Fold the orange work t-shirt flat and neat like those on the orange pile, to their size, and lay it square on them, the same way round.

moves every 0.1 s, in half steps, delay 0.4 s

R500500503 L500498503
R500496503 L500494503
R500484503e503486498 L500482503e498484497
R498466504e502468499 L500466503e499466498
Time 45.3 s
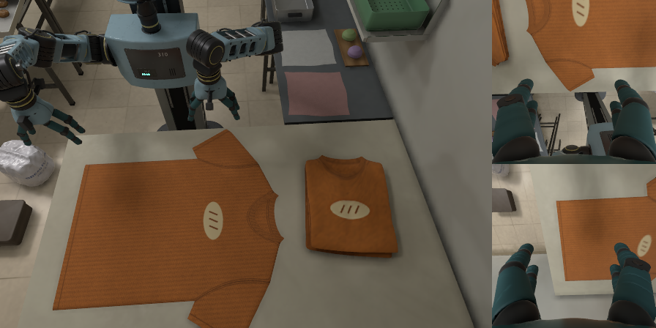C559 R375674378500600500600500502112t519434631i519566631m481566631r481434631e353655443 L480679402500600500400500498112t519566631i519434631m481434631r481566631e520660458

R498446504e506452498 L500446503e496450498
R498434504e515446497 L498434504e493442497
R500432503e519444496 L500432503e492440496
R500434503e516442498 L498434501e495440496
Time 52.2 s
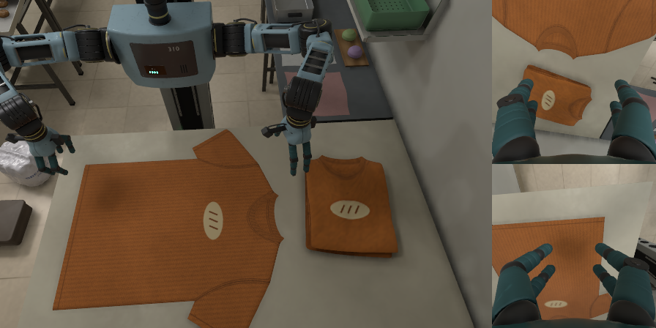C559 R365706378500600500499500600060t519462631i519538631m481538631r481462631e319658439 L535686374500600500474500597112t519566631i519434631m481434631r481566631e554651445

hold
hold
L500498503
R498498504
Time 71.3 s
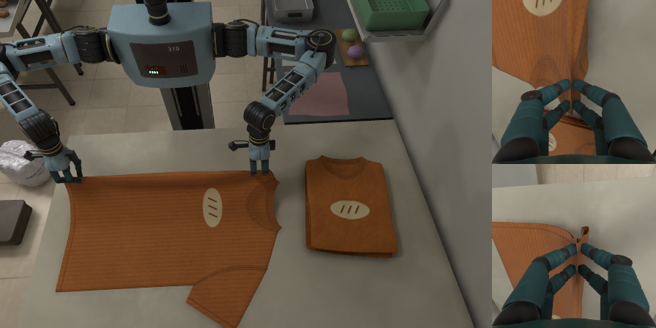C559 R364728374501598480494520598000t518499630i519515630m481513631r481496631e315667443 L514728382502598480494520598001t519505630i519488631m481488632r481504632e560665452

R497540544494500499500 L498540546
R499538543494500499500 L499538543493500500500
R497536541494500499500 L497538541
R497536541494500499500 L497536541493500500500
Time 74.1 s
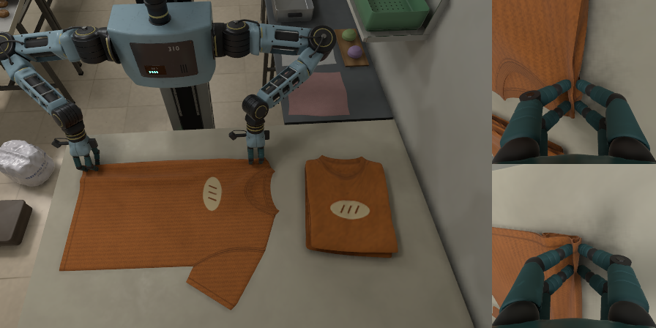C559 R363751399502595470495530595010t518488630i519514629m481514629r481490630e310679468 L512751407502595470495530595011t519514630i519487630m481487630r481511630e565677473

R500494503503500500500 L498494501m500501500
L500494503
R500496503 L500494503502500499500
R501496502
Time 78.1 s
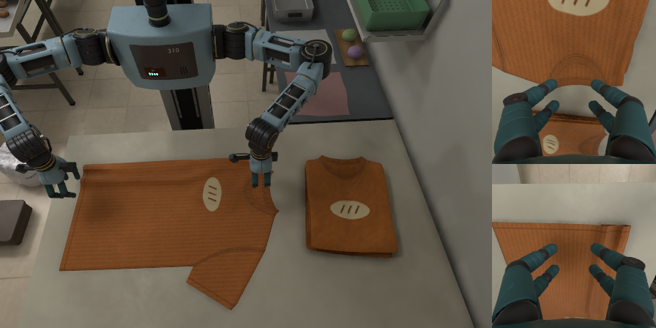C559 R365724364500600499494501600046t518469631i519531631m481531631r481468631e322665428 L514724373500600499494501600047t519532631i519468631m481469631r481531631e555665437

hold
hold
hold
hold
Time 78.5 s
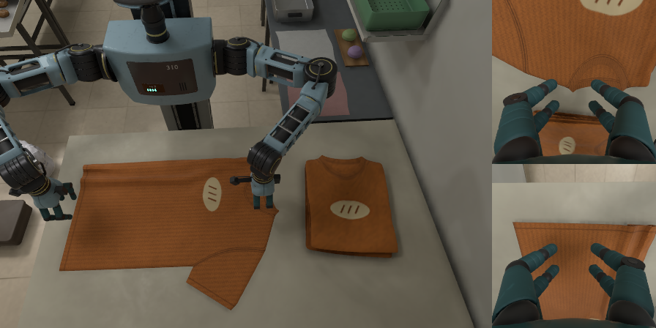C559 R366726348500600501494499600046t518469631i519531631m481531631r481468631e322665414 L515725357500600501494499600047t519532631i519468631m481469631r481531631e556665423

hold
hold
hold
hold
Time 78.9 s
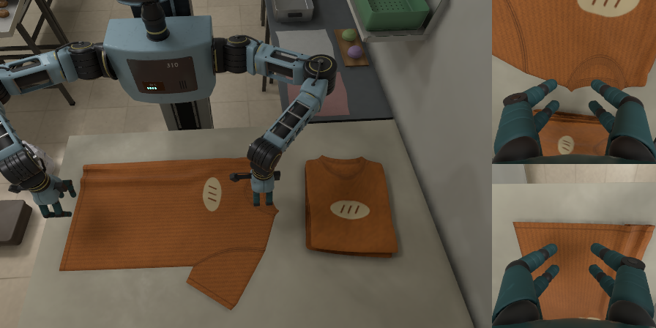C559 R366724350500600500494500600046t518469631i519531631m481531631r481468631e322665413 L515724358500600500494500600047t519532631i519468631m481469631r481531631e556665423

hold
hold
R501508494 L501508494
R500514490 L499514488
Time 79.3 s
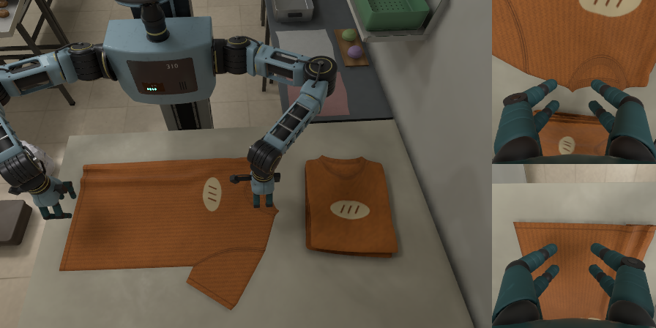C559 R366725350500600500494500600046t518469631i519531631m481531631r481468631e322665413 L515725358500600500494500600047t519532631i519468631m481469631r481531631e556665422

R500524483 L499524481
R501530477 L499530474
R500536473 L498536470
R501538470 L498540467
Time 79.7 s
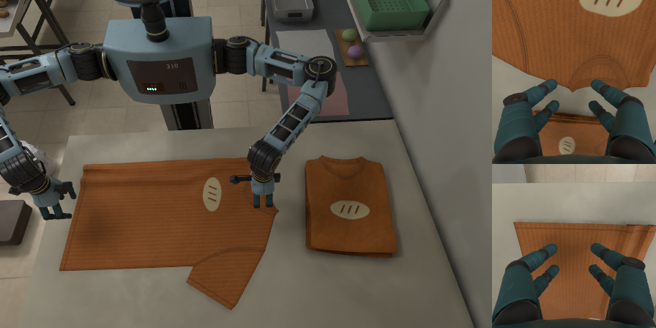C559 R366725349500600500494500600046t518469631i519531631m481531631r481468631e322665413 L515725357500600500494500600047t519532631i519468631m481469631r481531631e556665422

R501540467 L497542465
R500542466 L499544464
R500542466 L499544464
R500542466 L499542464
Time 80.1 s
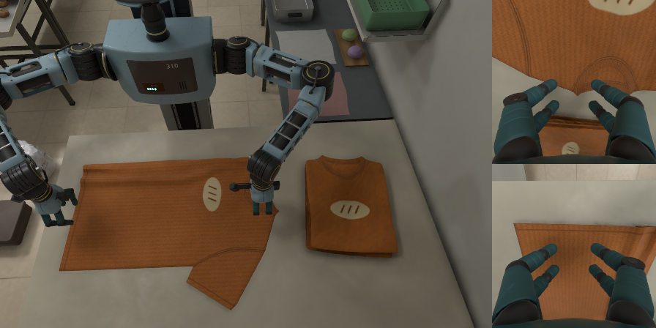C559 R366730345500600501494499600046t518469631i519531631m481531631r481468631e324666410 L515730353500600500494500600047t519532631i519468631m481469631r481531631e554666419

R500540468 L498540467
R502538472 L498538470
R501532474 L499532474
R500526480 L497528478
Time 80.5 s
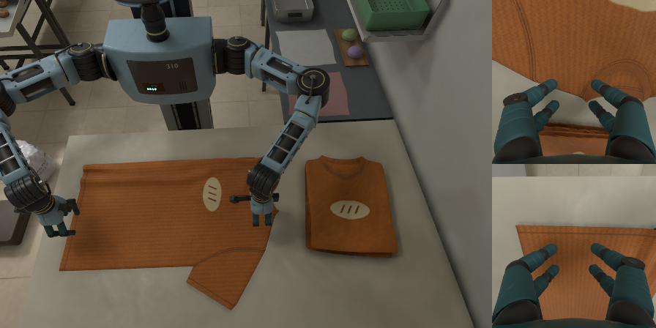C559 R366737340500600501494499600046t518469631i519531631m481531631r481468631e327668405 L514737347500600501494499600047t519532631i519468631m481469631r481531631e551668414

R501518487 L500518486
hold
hold
hold
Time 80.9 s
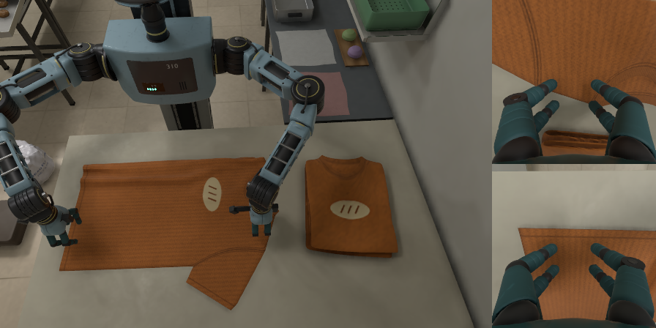C559 R366743335500600501494499600046t518469631i519531631m481531631r481468631e331670401 L514743342500600501494499600047t519532631i519468631m481469631r481531631e548671410

hold
R500504503 L500504503
R500510503 L498510501
R500518503 L498518501
R501522502 L498522501
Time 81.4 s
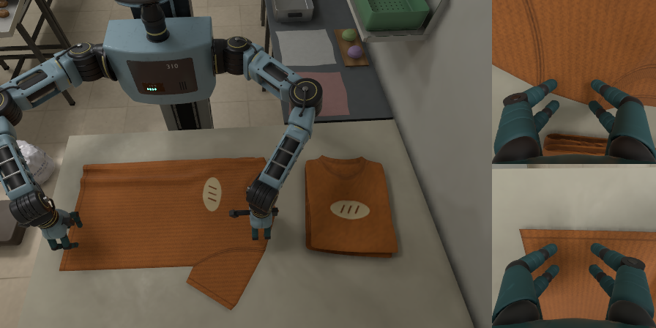C559 R366745334500600500494500600046t518469631i519531631m481531631r481468631e332671400 L514745340500600500494500600047t519532631i519468631m481469631r481531631e546672408

R501524502 L500524503
R501526502 L500526503
R500526503 L500526503
R500526503 L500526503
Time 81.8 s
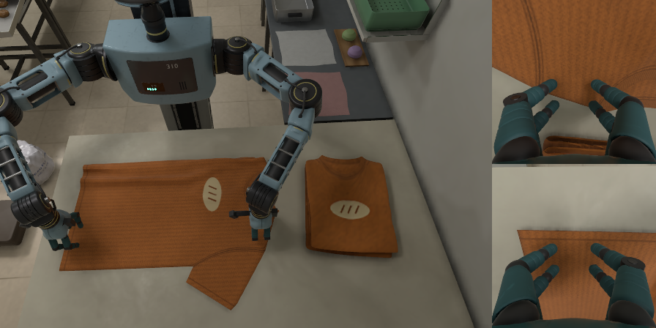C559 R366747334500600500494500600046t518469631i519531631m481531631r481468631e332671400 L514747340500600500494500600047t519532631i519468631m481469631r481531631e546672408

R498522501 L501524502
R501520502 L500520503
hold
L500506503
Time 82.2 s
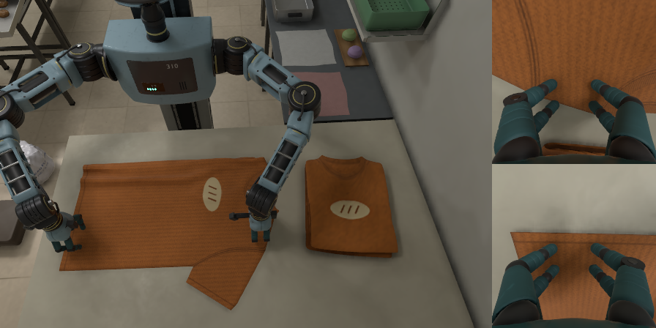C559 R366751334500600500494500600046t518469631i519531631m481531631r481468631e333673399 L514751340500600500494500600047t519532631i519468631m481469631r481531631e545674407

R500506503 Li500501500
hold
Ri500500501m500500501r500501500 Lt500500501
Rt501500500
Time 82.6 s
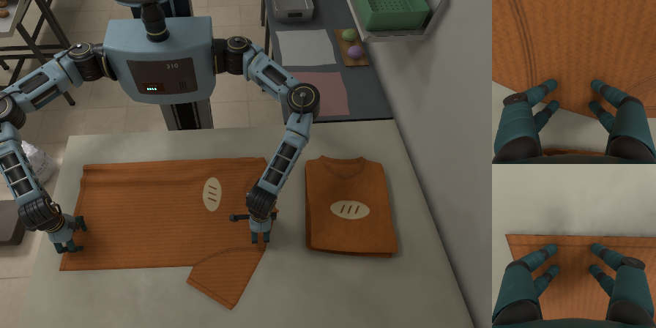C559 R366753334500600500494500600046t518469631i519531631m481531631r481469631e333674399 L514753341500600500494500600047t519531631i519468631m481469631r481531631e545675407

Rt500505500i500496500m500496500r500505500 Lt500495500i500505500m500505500r500495500
R500504503i500495500m500495500 L500504503
R499506506t500505500 L499504506t500495500i500505500m500505500r500495500
R500506507t500505500i500495500m500495500r500505500 L500504507t500495500i500505500m500505500r500495500
R500506510t500505500i500495500m500495500 L501504509t500495500i500505500m500505500r500495500
R500506510t500505500i500495500m500495500r500505500 L501504509t500495500i500505500m500505500r500495500
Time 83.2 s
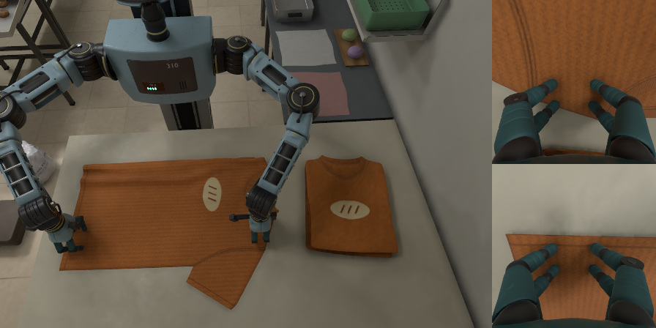C559 R366753334500600500494500600043t519471631i519530631m481530631r481470631e333674399 L514753341500600500494500600043t519529631i519470631m481471631r481530631e545675407

R500506510t500505500i500495500m500495500r500505500 L501504509t500495500i500505500m500505500r500495500
R500506510t500505500i500495500m500495500 L500504510t500495500i500505500m500505500r500495500
R500506510t500505500m500496500r500504500 Lt500495500i500505500m500505500r500495500
R499506508t500505500i500496500m500496500r500504500 L500504510t500495500i500505500m500505500r500495500
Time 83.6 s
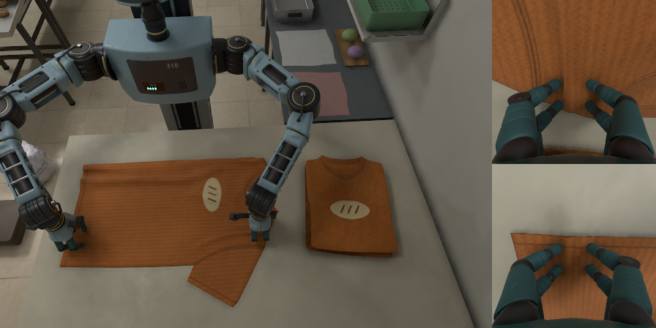C559 R366753334500600500494500600032t518476631i519525631m481525631r481475631e333674399 L514753341500600500494500600033t519524631i519475631m481476631r481525631e545675407

R499506508t500504500i500496500m500496500r500504500 L500504510t500495500i500505500m500505500r500496500
R498506511t500504500i500496500m500496500r500504500 L500504510t500495500i500505500m500505500r500496500
R498506511t500504500i500496500m500496500r500504500 L501504509t500495500i500505500m500505500r500496500
R498506511t500504500i500496500m500496500r500504500 L501504509t500495500i500505500m500505500r500496500
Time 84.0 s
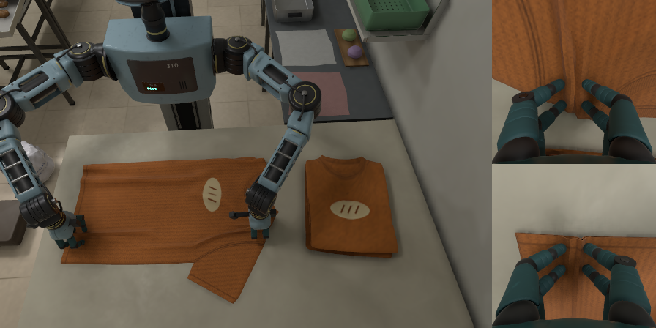C559 R366753336500600500494500600022t518482631i519520631m481520631r481479631e332674400 L513753343500600500494500600022t519518631i519480631m481481631r481519631e546675408

R498504511t500504501i500496501m500496501r500501501 L501504509t500495500i500505500m500505500r500496500
R498504511t500504501i500499501m500499501r500498501 L500506510t500495500i500505500m500505500r500496500
R498506511t500505500i500502500m500502500 L500506510t500495500i500505500m500506500r500496501e503494500
R500506510t500506500r500498500 L501506512t500495500i500506500m500506500r500496501
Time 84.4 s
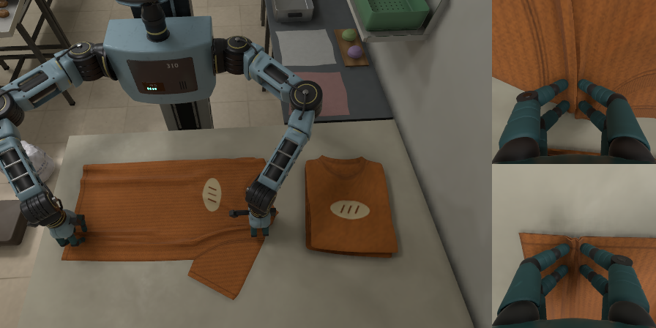C559 R366753337500600500494500600012t518487631i519516630m481516631r481484631e331674401 L513753344500600500494500600012t519512631i519485631m481486631r481514631e547675409

R500506510t500503500i500499500m500499500r500501500 L501506512t500495500i500506499m500506499r500501500
Rt500511494i500481493m500482493r500518493 Lt500494500i500502499m500503499
Rt500521486i500465480m500466480r500534481 Lt500494497i500511495m500511495r500491496
Rt500528480i500457468m500460470r500540471 Lt500483490i500529485m500527485r500472486
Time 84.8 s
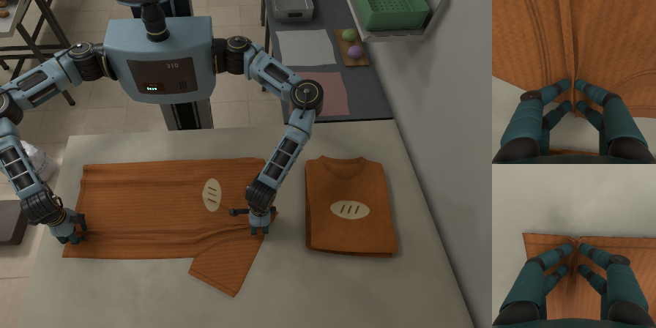C559 R366753338500600499494501600008t518491632i519515631m481514631r481483631e330674402 L513753345500600499494501600004t519507631i519488632m481490632r481511631e548675409

Rr500537472 Lt500475481i500543470m500539470r500460472
R500504503i500459470 Lt500471479i500545465m500542464r500458466
Lr500458466
hold
